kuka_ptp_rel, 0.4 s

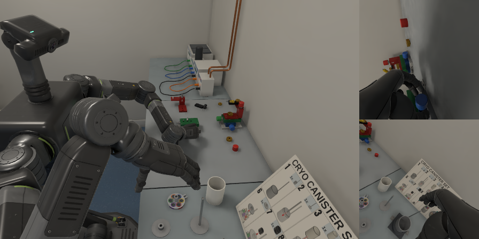R joints 92 67 -41 117 -90 104 -145, 382 -308 357, 0 0 -100, 98 20 0, 96, tips 15 -12 123, 21 106 124, 4 106 125, -13 107 122, -28 104 102. L joints 70 33 -93 98 13 -109 46, 512 274 27, -4 83 -55, -100 -4 1, 37, tips 15 -20 124, 24 -73 126, 6 -73 125, -10 -41 64, -22 -40 58. Torso joints 297. Base. Camera 382 -626 746, 7 82 -57, 100 -8 2

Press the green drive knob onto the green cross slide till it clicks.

L: PTP_REL {A1 1.68, A2 -1.84, A3 2.24, A4 1.00, A5 1.94, A6 -3.31, A7 -1.25}
L: GRIP(41.8)
L: SET_thumb({thumb_x 0.0, thumb_y 2.0, thumb_z 0.2})
L: SET_index({index_x 0.0, index_y -1.7, index_z -0.2})
L: SET_middle({middle_x 0.0, middle_y -3.1, middle_z 0.0})
L: SET_ring({ring_x 0.0, ring_y 1.1, ring_z 0.1})
L: SET_little({little_x 0.5, little_y 1.4, little_z 1.9})
